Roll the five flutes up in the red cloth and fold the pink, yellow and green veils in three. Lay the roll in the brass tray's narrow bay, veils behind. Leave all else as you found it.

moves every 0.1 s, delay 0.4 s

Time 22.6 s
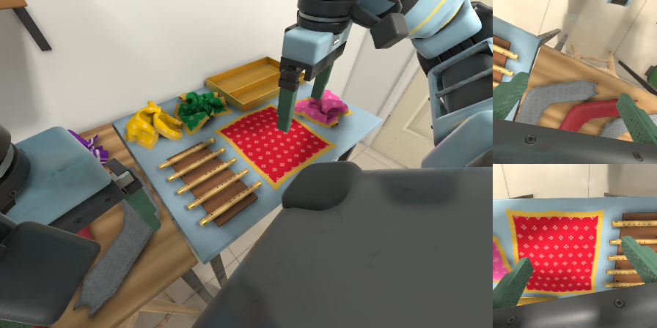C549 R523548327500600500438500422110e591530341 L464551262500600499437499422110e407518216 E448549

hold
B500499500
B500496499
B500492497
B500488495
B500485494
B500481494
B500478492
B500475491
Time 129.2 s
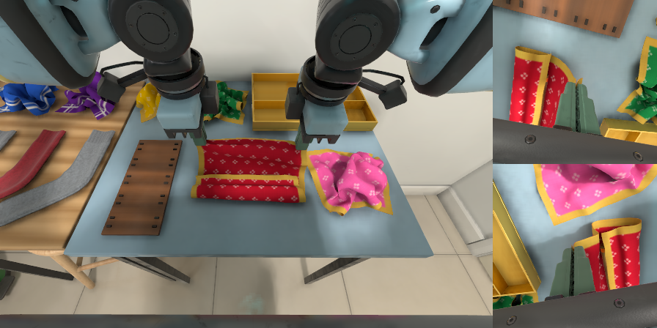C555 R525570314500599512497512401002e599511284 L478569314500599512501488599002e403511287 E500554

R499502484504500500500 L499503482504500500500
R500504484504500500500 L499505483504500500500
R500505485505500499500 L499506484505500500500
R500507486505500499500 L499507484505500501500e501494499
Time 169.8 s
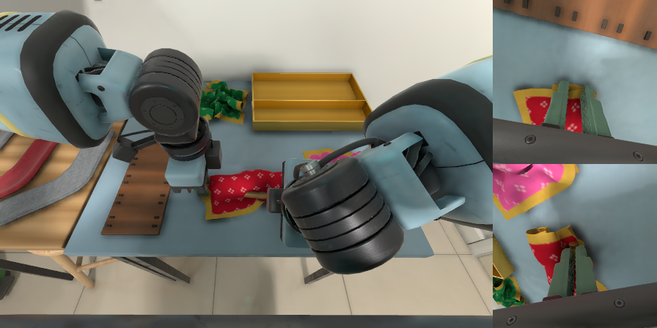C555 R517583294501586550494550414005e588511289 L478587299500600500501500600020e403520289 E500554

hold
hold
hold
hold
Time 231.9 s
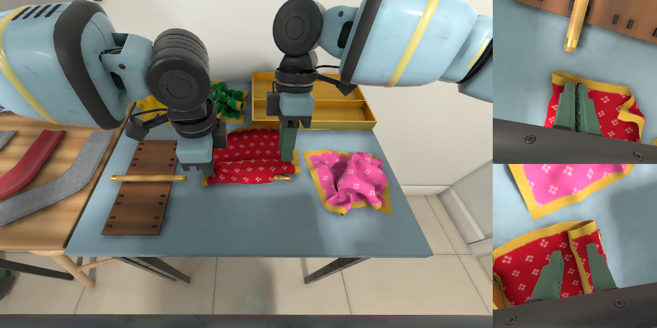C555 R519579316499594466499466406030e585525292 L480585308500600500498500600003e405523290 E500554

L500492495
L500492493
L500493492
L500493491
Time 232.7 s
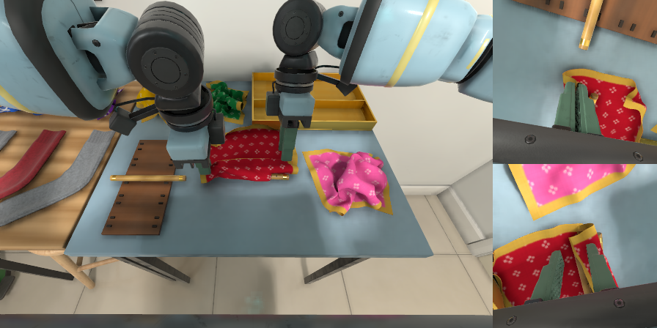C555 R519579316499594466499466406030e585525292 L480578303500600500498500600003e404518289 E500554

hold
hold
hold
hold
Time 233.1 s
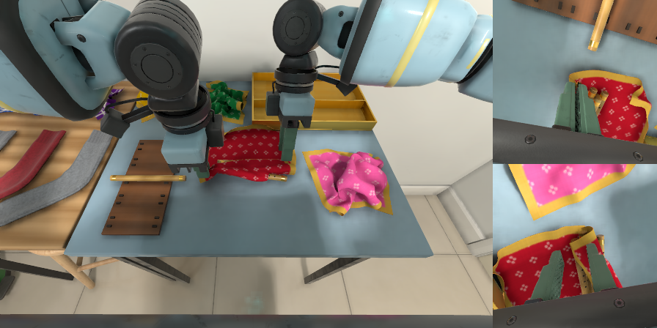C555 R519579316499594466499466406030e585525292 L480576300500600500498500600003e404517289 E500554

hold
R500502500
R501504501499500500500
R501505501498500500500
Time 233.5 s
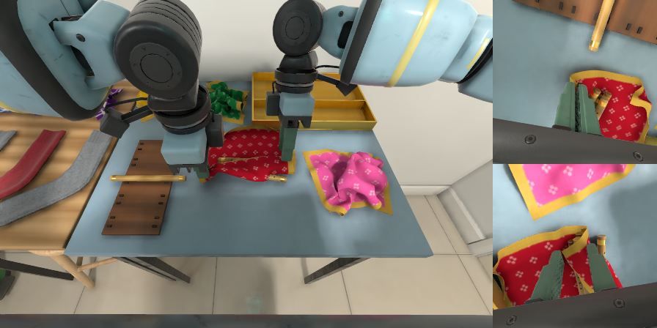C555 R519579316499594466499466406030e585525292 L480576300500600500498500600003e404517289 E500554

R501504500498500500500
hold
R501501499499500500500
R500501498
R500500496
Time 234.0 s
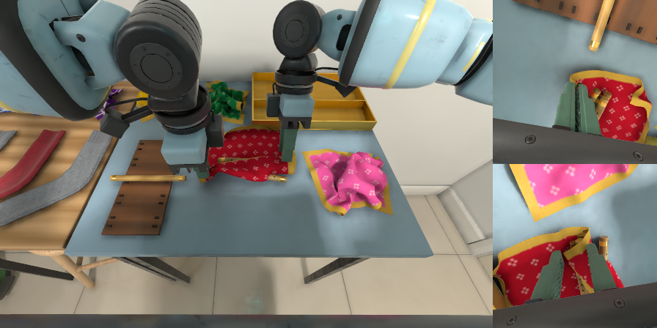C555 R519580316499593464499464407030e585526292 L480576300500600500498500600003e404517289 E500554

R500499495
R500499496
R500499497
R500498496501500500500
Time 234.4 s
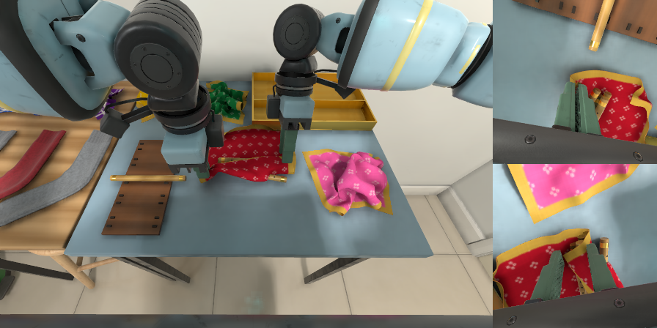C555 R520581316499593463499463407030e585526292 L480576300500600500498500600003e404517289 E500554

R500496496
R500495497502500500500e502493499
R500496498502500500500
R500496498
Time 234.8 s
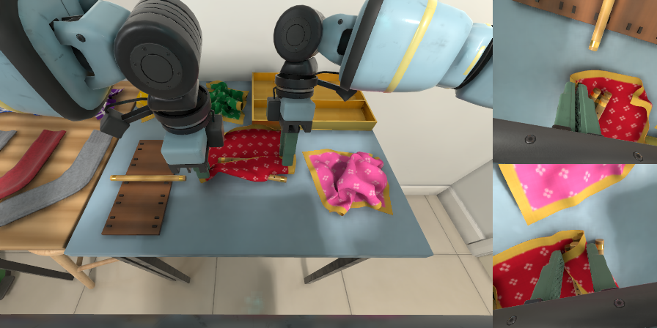C555 R520581314499593463499463407030e586526292 L480576300500600500498500600003e404517289 E500554

R500498499501500500500
hold
hold
R500498500502500500500 L500500498
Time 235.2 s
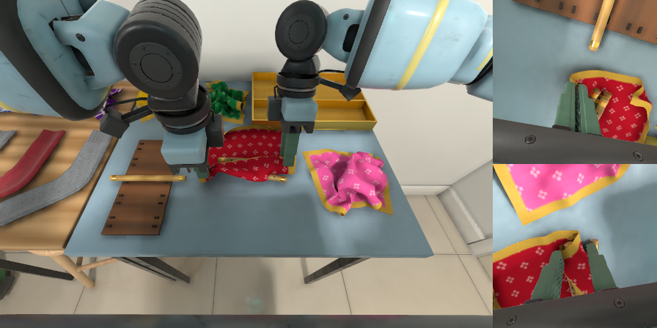C555 R520579313499594465499465406030e587524291 L480575300500600500498500600003e404517289 E500554

R500497500504500500500 L500500495
R501496499505500500500 L499500493
R501495499506500500500 L499500492
R501495499507500499500 L499500492
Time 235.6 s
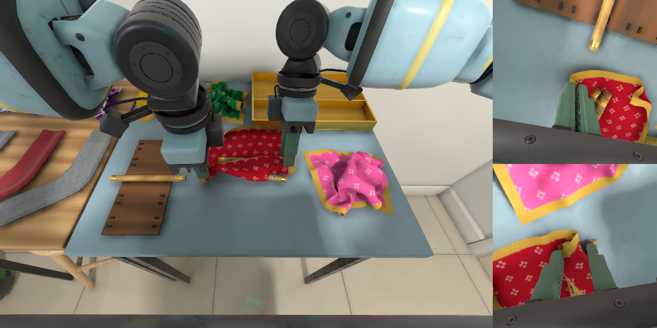C555 R520578312499594466499466406030e587524291 L480575300500600500498500600003e404517289 E500554

R502495499507500499500 L498500492
R502495499506500500500 L498500492e497496498
R502495500506500500500 L498500492
R503495498505500500500 L498501492
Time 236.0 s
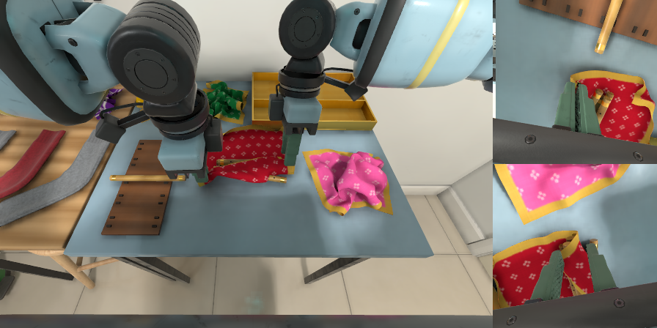C555 R520576312500597475499475403030e590521290 L480575297500600500498500600003e403516288 E500554

R503496497505500500500 L498503493
R504495496506500500500 L499504493
R504495495506500500500 L498505492
R505495494505500500500 L498505492
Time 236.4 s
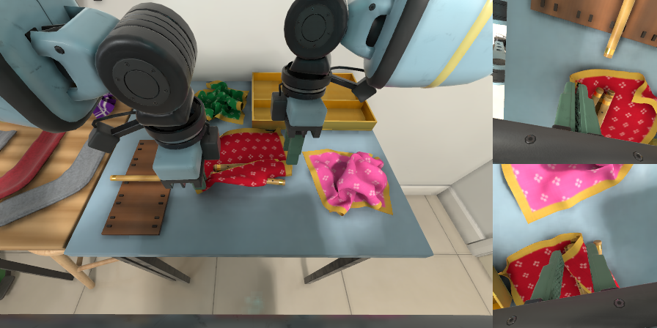C555 R521575312500599484499484401030e592519289 L479576294500600500498500600003e402516287 E500554

R505496494504500500500e508493496 L498506492
R504496495504500500500e506491495 L499506494
R504496495504500500500e507493495 L499506494
R504497495503500500500 L499505495
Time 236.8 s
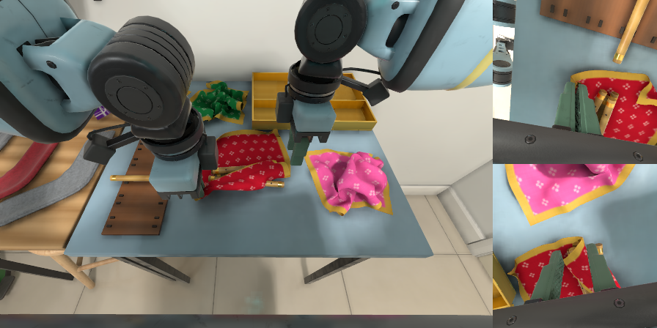C555 R522573310500600492499492400030e595517287 L478577291500600500498500600003e401516287 E500554

R503498496502500500500 L499504496
hold
hold
hold
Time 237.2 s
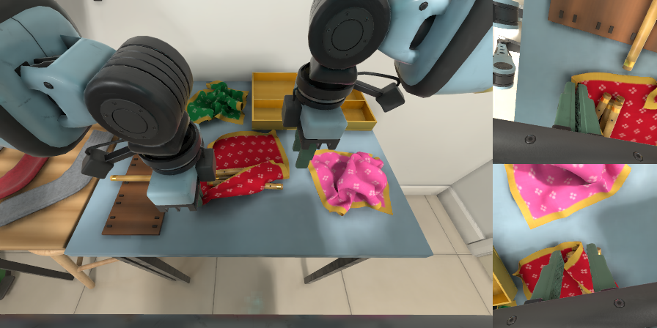C555 R524571308501600498499498400030e598514285 L478580288500600500498500600003e401518287 E500554

R498501504497500500500
R495501508493500500500
R492502511490500500500
R491503512489500500500 L500501500
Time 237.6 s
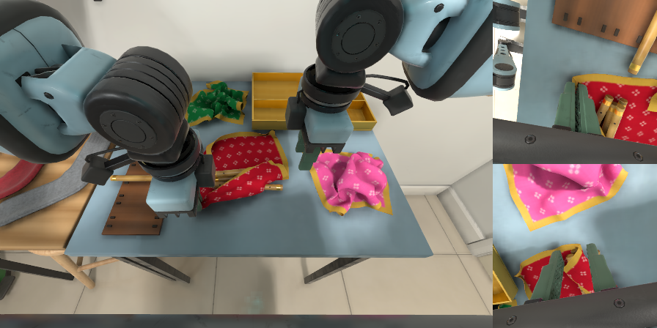C555 R525571307501600500499500400030e600513284 L477581287500600500498500600003e400518287 E500554

R491505512488500500500
R490505512488500501500
R490505511488500501500
R491505510489500500503
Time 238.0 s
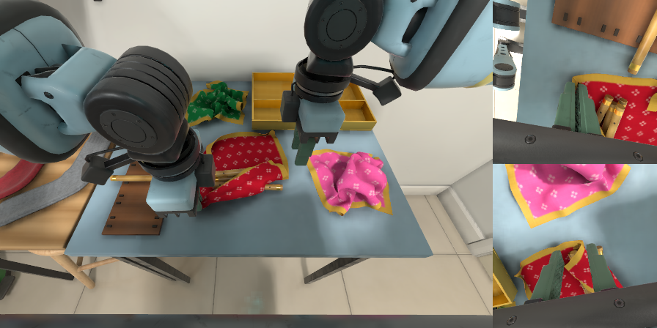C555 R523571310500600491499491400030e596515286 L477581287500600500498500600003e400518287 E500554

R492505507490500500500
R493505503491500500500
R494506501492500500500
R494507500493500500500
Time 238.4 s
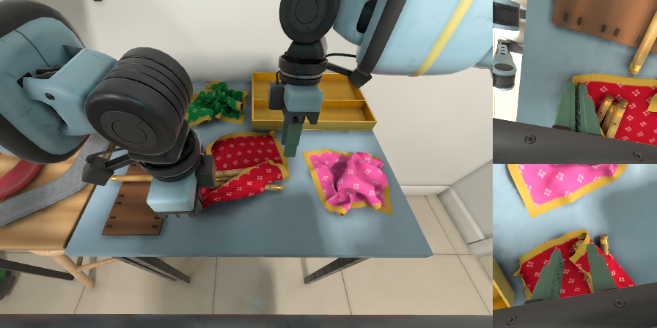C555 R519573315499596473499473404030e587520291 L477581287500600500498500600003e400518287 E500554

R494508500494500500500
R494508500494500500500
R495508500494500500500
R495508499495500500500
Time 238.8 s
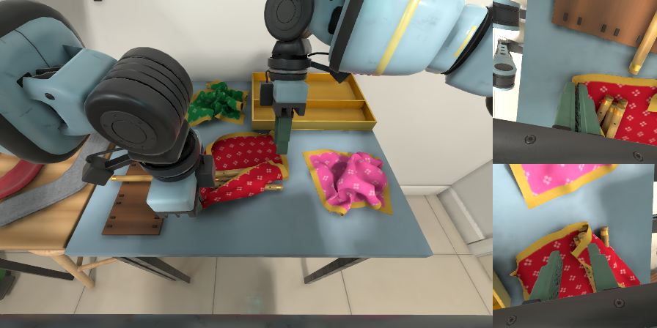C555 R516575316499591459499459409033e580524293 L477581287500600500498500600003e400518287 E500554

R496507499496500500500
R497505500497500500500
hold
R500501500
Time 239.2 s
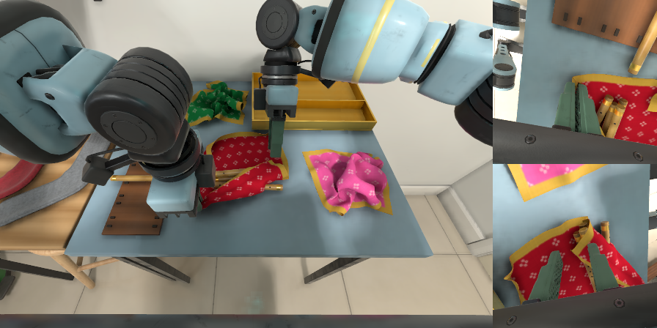C555 R513579316499587450499450413033e574528295 L477581287500600500498500600003e400518287 E500554

Re499496501
hold
hold
hold
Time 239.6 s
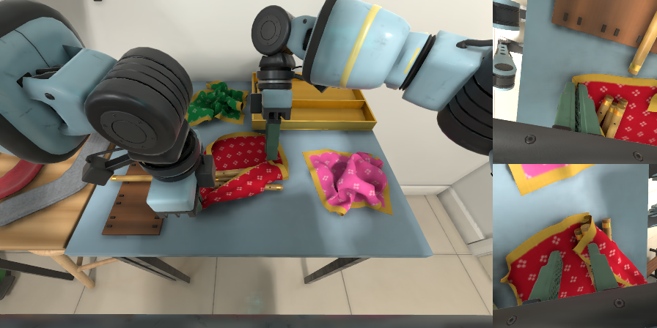C555 R512581316499585447499447415033e572531295 L477581287500600500498500600003e400518287 E500554

hold
R500502500
R500503500
R500503500
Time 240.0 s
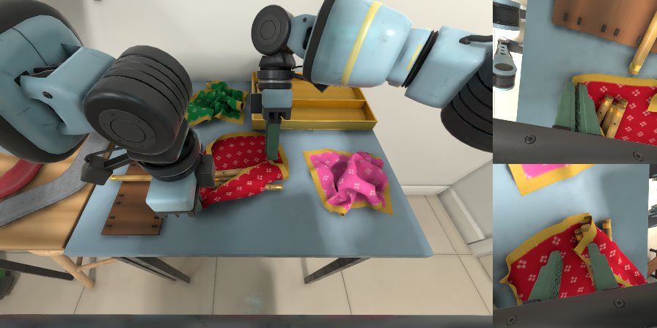C555 R512581316499585447499447415033e572529295 L477581287500600500498500600003e400518287 E500554

R500503500
R499503500
R499503500
R500503500
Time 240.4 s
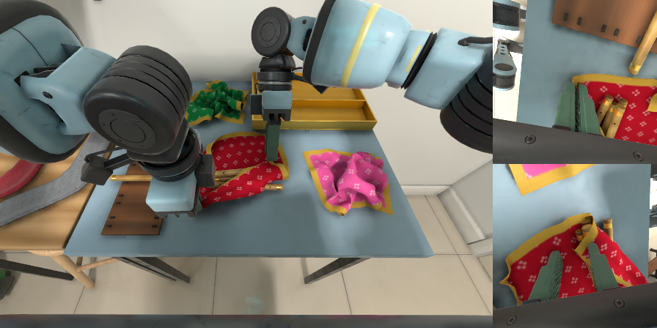C555 R512581316499585447499447415033e572529295 L477581287500600500498500600003e400518287 E500554

R500500500
hold
hold
hold
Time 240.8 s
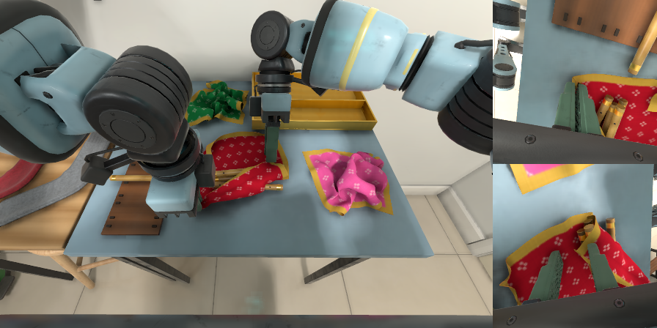C555 R512582316499585447499447415032e572530295 L477581287500600500498500600003e400518287 E500554

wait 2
R501500499500500499500
R501499498
R500499498
R500499498
R501500497
R501500496
R500500495
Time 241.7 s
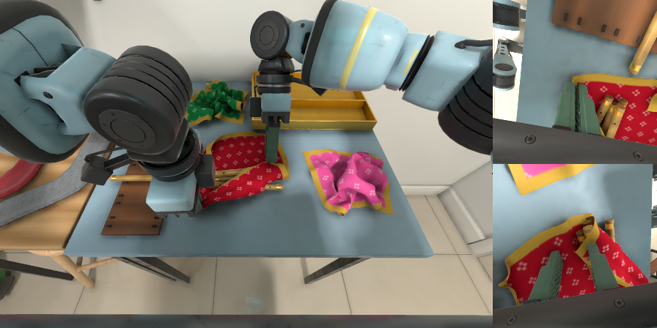C555 R512582316500585447499447415033e572530295 L477581287500600500498500600003e400518287 E500554

R500500495
R500500494
R500500494
R500500495
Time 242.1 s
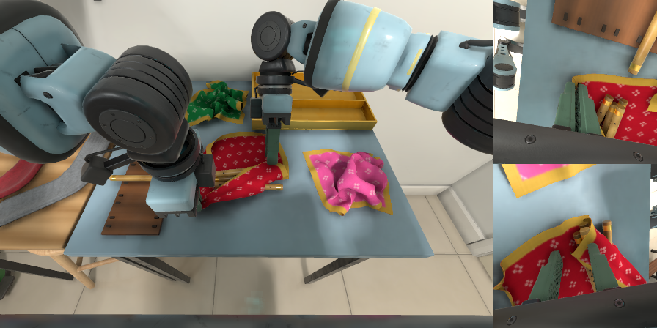C555 R512582314500585447499447415033e573530295 L477581287500600500498500600003e400518287 E500554

R499500496
R499500497
R500500497
hold
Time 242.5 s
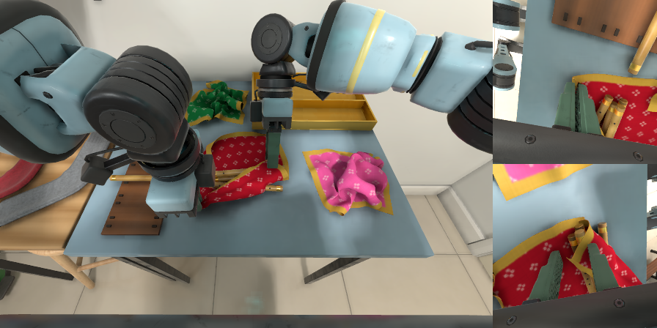C555 R512582312500585447499447415033e575530295 L477581287500600500498500600003e400518287 E500554

hold
R500500500500500500497
hold
hold
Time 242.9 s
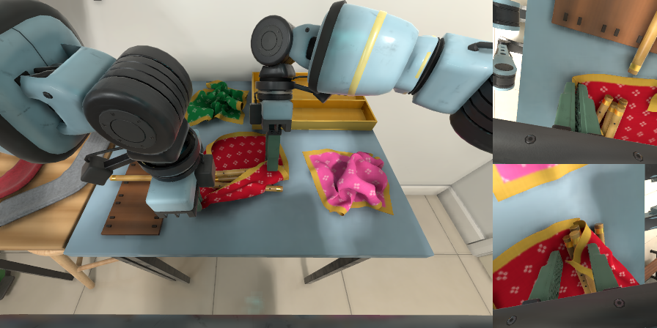C555 R512582310500585447499447415033e576530294 L477581287500600500498500600003e400518287 E500554

hold
R499498499
R499497499
R499496498501500500503
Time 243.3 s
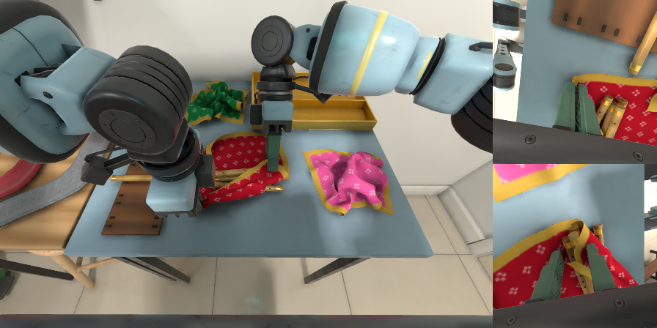C555 R512582310500585447499447415030e576530294 L477581287500600500498500600003e400518287 E500554

R498496497
R499495497
R499495496
R499494496
R499494496
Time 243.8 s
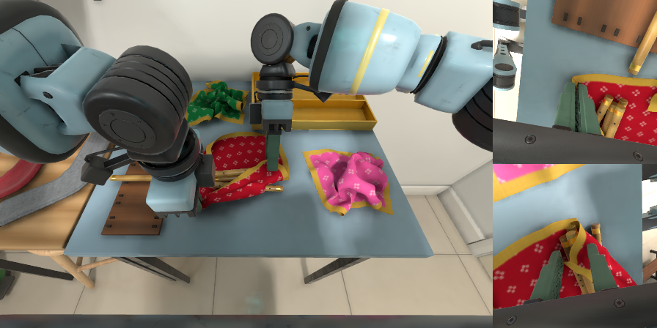C555 R512581310500585447499447415033e576529294 L477581287500600500498500600003e400518287 E500554

R500496497
R500498498500500500493
R500499500
R500500501
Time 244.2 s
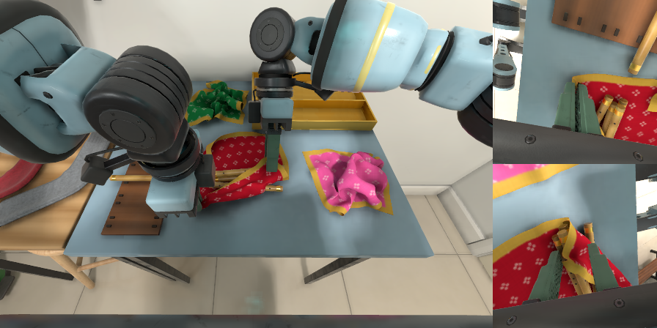C555 R511579308500585448499448415033e576528294 L477581287500600500498500600003e400518287 E500554

R500501502
R500502503500500500488
R500502503
R500502502
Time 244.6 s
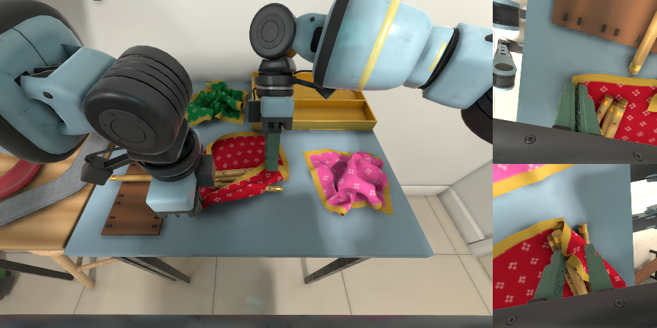C555 R511578307500585448499448415026e577528294 L477581287500600500498500600003e400518287 E500554

hold
hold
hold
R500501501
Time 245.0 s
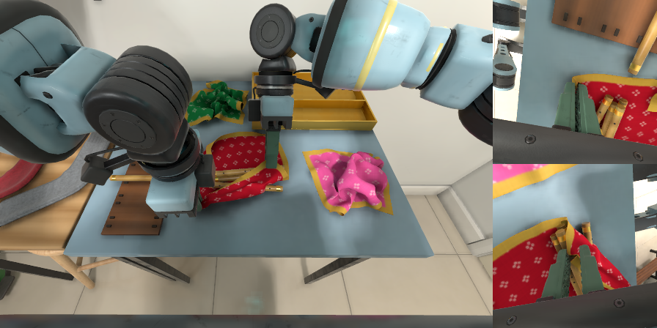C555 R511578309500585448499448415014e576528294 L477581287500600500498500600003e400518287 E500554

R500502503499500501493
R500502503499500501493
R500502503499500500495
R500501502500500500495
hold
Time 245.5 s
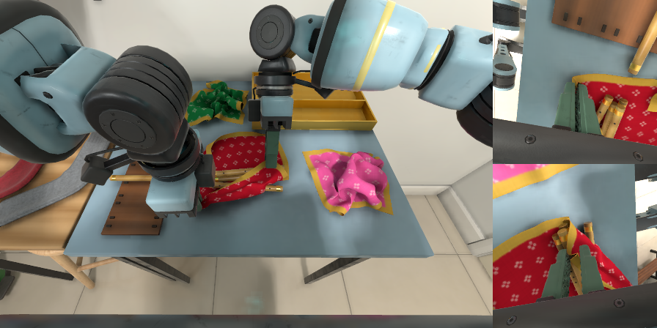C555 R511579309500585448499448415013e576528294 L477581287500600500498500600003e400518287 E500554

hold
hold
hold
R501497499501500500500
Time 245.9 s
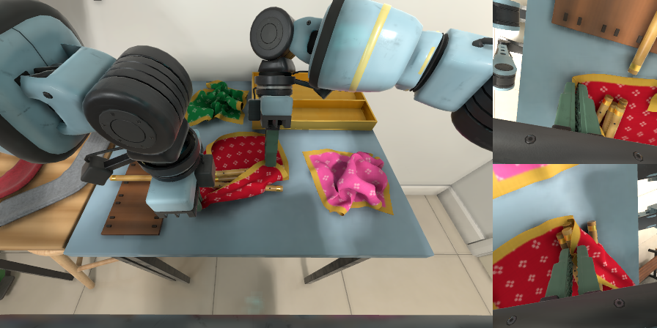C555 R511579310499585447499447415008e575529294 L477581287500600500498500600003e400518287 E500554

R503494498503500500500e507490498
R504493496505500500500
R504492495506500500500 L500499501
R505492495506500500500
R505491495506500500500
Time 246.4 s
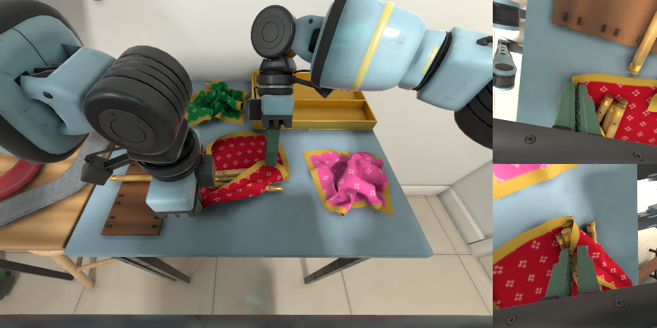C555 R511579310499585448499448415008e576529294 L477581287500600500498500600003e400518287 E500554

R505492494506500499500
R505494494506500500500
R505496493507500500500
R506498493507500500500
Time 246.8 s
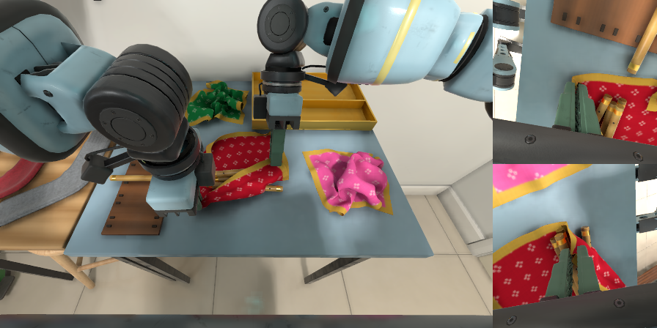C555 R513575308499590456499456410008e581524293 L477580287500600500498500600003e400518287 E500554

R506499492507500500500 L501499500
R506498491507500500500
R506498490507500500500
R506499490507500500500 L500500499
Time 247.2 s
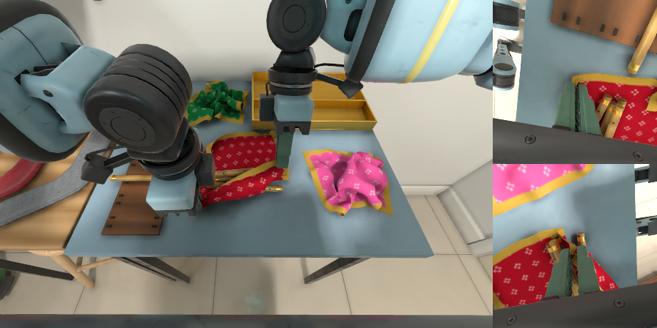C555 R516573305500594465499465406008e586521291 L477580287500600500498500600003e400518287 E500554

R505500489507500500500e510490494
R505499489507500500500e509490494 L501500499
R505499489506500500500
R505500490506500500500 L501500499
